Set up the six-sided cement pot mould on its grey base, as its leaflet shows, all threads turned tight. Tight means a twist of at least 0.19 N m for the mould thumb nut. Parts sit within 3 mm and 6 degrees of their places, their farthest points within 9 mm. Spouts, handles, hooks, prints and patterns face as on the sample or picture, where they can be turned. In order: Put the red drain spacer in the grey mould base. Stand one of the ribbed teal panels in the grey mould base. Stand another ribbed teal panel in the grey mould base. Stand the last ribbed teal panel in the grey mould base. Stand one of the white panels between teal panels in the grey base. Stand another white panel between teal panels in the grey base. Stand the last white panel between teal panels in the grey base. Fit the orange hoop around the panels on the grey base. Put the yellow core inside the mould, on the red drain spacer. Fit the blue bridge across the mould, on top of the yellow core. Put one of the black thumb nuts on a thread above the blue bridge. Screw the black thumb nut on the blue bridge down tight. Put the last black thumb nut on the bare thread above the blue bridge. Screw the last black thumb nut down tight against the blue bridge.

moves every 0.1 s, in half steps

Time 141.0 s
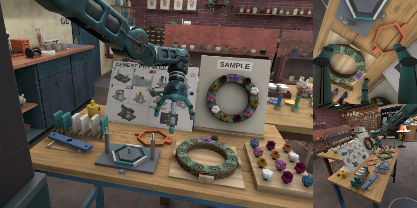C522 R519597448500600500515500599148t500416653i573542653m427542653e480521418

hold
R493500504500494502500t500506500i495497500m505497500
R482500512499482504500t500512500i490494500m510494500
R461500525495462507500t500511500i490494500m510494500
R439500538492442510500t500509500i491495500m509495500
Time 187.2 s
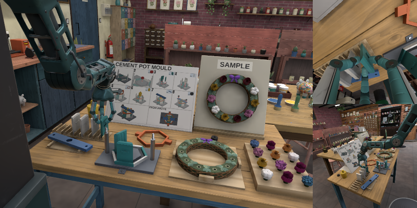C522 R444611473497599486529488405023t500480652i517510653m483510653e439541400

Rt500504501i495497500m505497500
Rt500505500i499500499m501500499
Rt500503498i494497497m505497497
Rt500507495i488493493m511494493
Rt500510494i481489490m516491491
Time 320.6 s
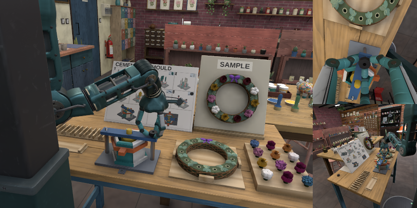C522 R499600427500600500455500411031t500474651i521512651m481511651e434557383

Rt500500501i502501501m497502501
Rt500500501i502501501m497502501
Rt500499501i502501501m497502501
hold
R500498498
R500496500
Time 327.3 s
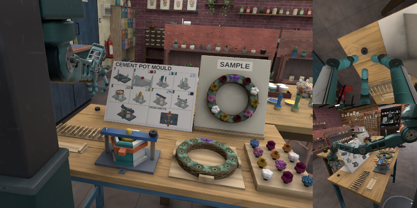C522 R422604546500600500543500410037t500473652i523513652m477513652e432556465

R500548500e500548500
R500542500e500546500
R500532500e500544500
R500524500e500530500
R500516500e500516500
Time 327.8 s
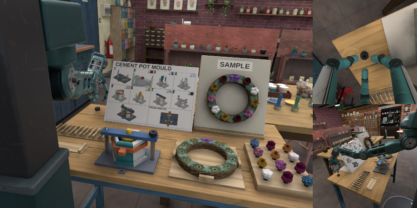C522 R422614546500600500543500410037t500473652i523513652m477513652e432567465

hold
hold
hold
R499514496500498500500
R497524495
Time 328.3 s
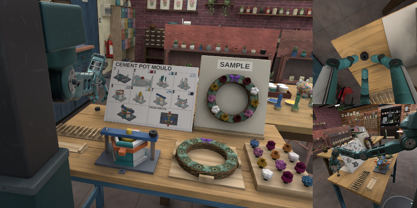C522 R422616545500600500544500410037t500473652i523513652m477513652e432569465

R495528495500498500500
R495522497502498500500
hold
R500504500
hold
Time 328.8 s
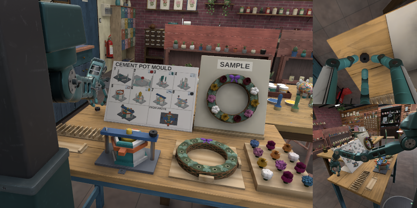C522 R421620545500600500545500411037t500473652i523513652m477513652e431572463

hold
hold
R500508500t500497500i503501500m498501500
R498516500
R498526500t500498500
R498532500498502500500
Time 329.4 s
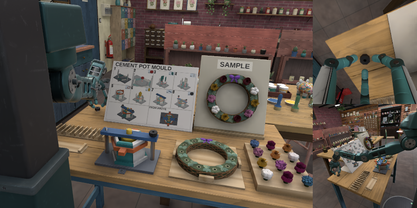C522 R421623545500600500545500411042t500470652i525515652m475514652e431572463

R500530500
R500520500
R500510500
hold
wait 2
Rt500505500i497498500m503498500
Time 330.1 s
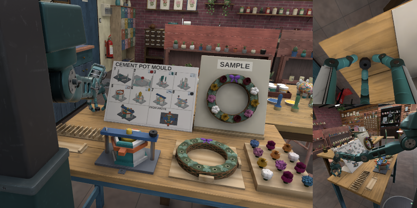C522 R420628545500600500544500410042t500470652i526515652m475514652e431572463

hold
Rt500505500i497498500m503498500
Rt500505500i497498500m503498500
Rt500505500i497498500m503498500
Rt500505500i497498500m503498500
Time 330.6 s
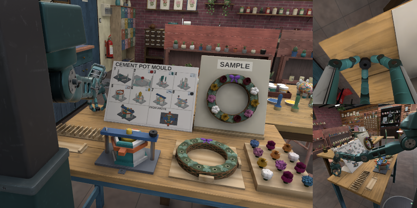C522 R420628545500600500544500410030t500478652i521512652m479512652e431572463

Rt500505500i497498500m504498500
Rt500503500i496498500
Rt500502499i498499499m502499499
Rt500506496i492496496m508496496
Rt500510495i488493494m513493494
Rt500511495i487493494m513492493
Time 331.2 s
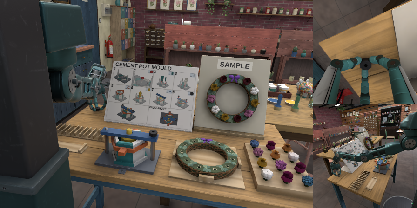C522 R421628545500600500544500410025t500481652i519511652m481511652e431572463

R500496500t500510496
R500490500
R500484500
R500484500
R500490500
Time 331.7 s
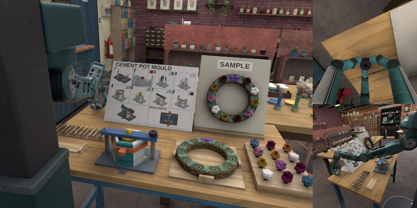C522 R421625545500600500544500410024t500482652i519511652m482511652e431572463

hold
hold
hold
R500496500
R500490500e502496498
R500480500e502486498
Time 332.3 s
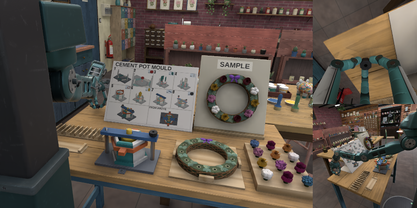C522 R420624545500600500544500410024t500482652i519511652m482511652e431571464

R502472500e502474498
R502462500e502466498
R500454498e502464500
R500456498e500464500
R500462500e500462500
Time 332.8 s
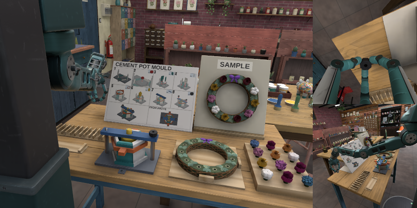C522 R421613545500600500544500410024t500482652i519511652m482511652e431563464

R500466500e500464500
R500466500e500464500
R500464500e500464498
R500462500e500464500
R500464500e500466500
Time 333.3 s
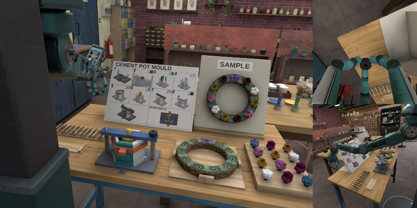C522 R421604545500600500544500410024t500482652i519511652m482511652e431554464

R500468500e500466498
R500468500e500464498
R500464500e500462500
R500460500e500464500
R500464500e500466500
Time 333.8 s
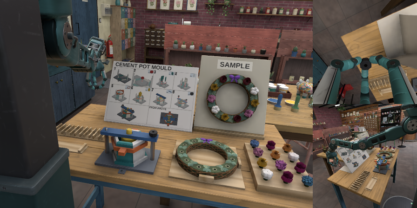C522 R421594545500600500544500410024t500482652i519511652m482511652e431544464

R500466500e500466498
R500466500e502464498
R500462500e500464498
R500464500e500464500
R500464500e500466500
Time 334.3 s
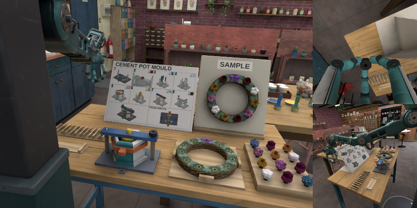C522 R421585545500600500544500410024t500482652i519511652m482511652e431535464

R500468500e502468498
R500468500e502468498
R500466500e502466498
R500466500e500464500
R500464500e500464500
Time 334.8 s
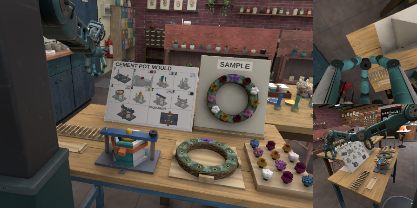C522 R421577545500600500544500410024t500482652i519511652m482511652e431526464

R500466500e502466498
R500464500e502466498
R500466500e502466498
R500466500e502466498
R500466500e502466498
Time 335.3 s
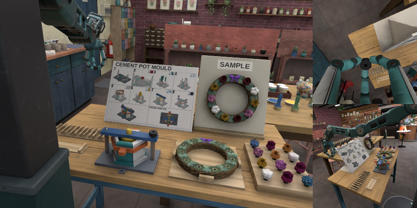C522 R421568545500600500544500410024t500482652i519511652m482511652e431517464

R500470500e502466498
R500478500e502468498
R500488500e502480498
Re502490498
hold
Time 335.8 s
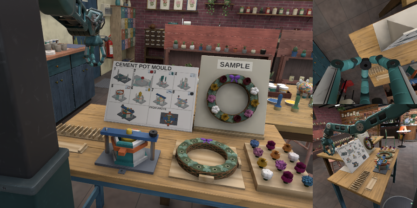C522 R421564545500600500544500410024t500482652i519511652m482511652e431511463

hold
hold
hold
B496500500
B484500500
B471500500
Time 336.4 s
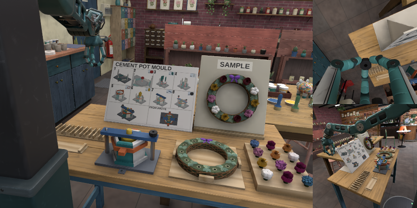C522 R420565544500600499544499410024t500482652i519511652m482511652e431511461

B466500500
B474500499
hold
Rt500509496i487494494
R503514520498500500500i487494494
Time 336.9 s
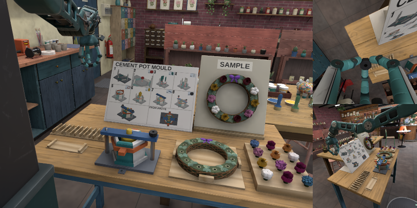C522 R419562531500600501544500410024t500482652i519511652m482511652e429511451

Ri487494494
Ri487494494
Ri487494494
Ri487494494
Ri487494494
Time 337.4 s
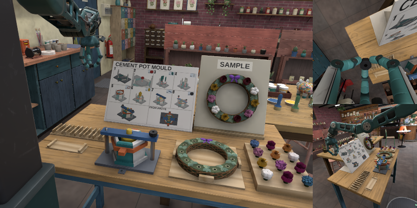C522 R419563532500600500544500410024t500482652i519511652m482511652e430511451

Ri487494494
Ri487494494m513492493
Ri487494494
R502498489i487494494
R506502480500498500500i487494494
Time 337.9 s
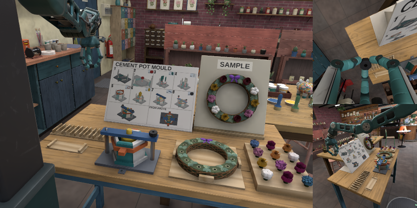C522 R419564532500600500544500410024t500482652i519511652m482511652e430512451

R516514461500496500500i487494494
R523522441500492500500i487494494
R532530417500490500500i487494494
R537532401500490500500i487494494
R539534395498488500500i487494494
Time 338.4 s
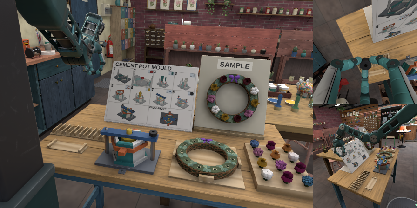C522 R425569516500600501550501413024t500482652i519511652m482511652e434535438

R539534395498488500500i487494494
R540534396498488500500i487494494
R541536394498488498500i487494494
R541536394498488498500i487494494
R539536395498488500500i487494494
